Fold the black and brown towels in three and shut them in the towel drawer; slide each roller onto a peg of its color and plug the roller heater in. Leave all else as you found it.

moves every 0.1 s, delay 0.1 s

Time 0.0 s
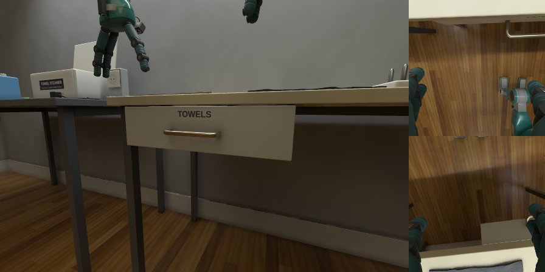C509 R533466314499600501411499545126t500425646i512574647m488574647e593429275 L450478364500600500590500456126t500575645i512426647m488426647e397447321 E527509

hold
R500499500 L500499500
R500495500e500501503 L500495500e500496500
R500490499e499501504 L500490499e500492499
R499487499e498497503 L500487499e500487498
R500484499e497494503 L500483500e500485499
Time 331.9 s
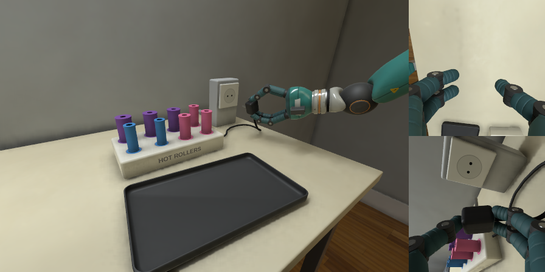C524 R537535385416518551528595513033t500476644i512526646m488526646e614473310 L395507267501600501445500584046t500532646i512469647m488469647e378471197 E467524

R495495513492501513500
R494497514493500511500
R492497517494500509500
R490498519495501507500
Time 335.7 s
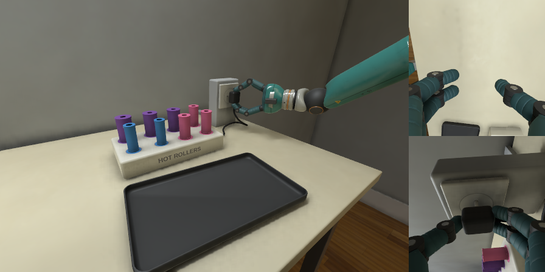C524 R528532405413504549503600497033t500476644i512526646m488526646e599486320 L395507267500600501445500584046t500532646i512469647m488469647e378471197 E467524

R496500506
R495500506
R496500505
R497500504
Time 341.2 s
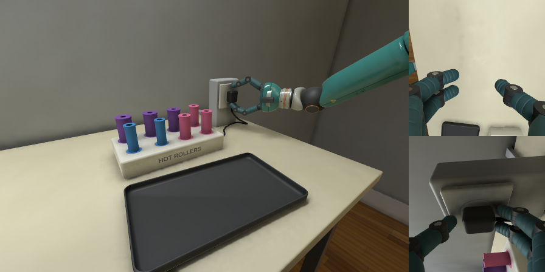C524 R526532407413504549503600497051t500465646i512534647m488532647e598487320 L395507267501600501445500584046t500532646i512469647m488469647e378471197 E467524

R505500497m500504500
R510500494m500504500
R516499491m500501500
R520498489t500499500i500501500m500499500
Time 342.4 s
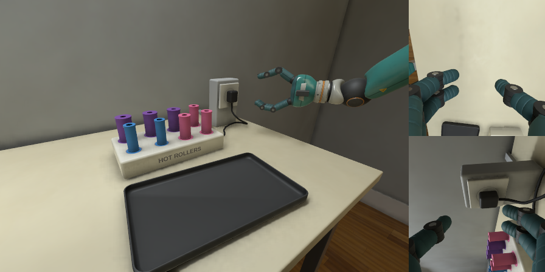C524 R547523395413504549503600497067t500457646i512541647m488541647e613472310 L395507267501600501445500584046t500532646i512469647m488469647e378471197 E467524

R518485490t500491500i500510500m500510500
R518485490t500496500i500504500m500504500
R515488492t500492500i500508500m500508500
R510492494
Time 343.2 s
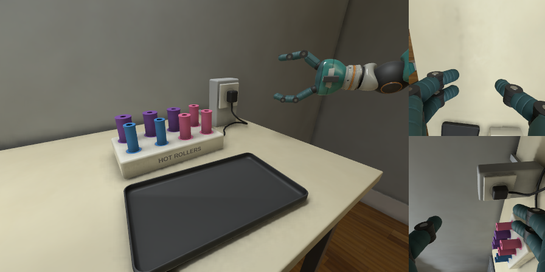C524 R557515390413504549503600497091t500445646i512554647m488554647e617463306 L395507267501600501445500584046t500532646i512469647m488469647e378471197 E467524

hold
hold
hold
hold
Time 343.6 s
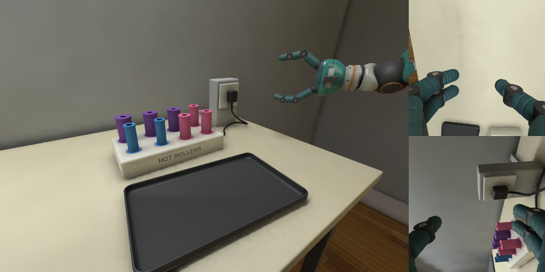C524 R557515390413504549503600497091t500445646i512554647m488554647e617463306 L395507267501600501445500584046t500532646i512469647m488469647e378471197 E467524

hold
hold
hold
hold
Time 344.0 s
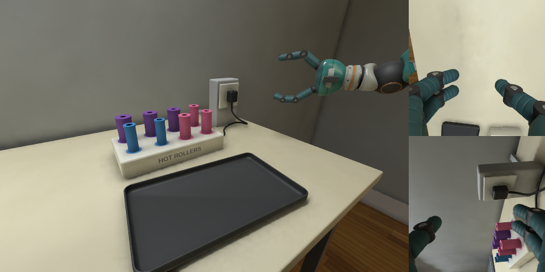C524 R557515390413504549503600497091t500445646i512554647m488554647e617463306 L395507267501600501445500584046t500532646i512469647m488469647e378471197 E467524

done
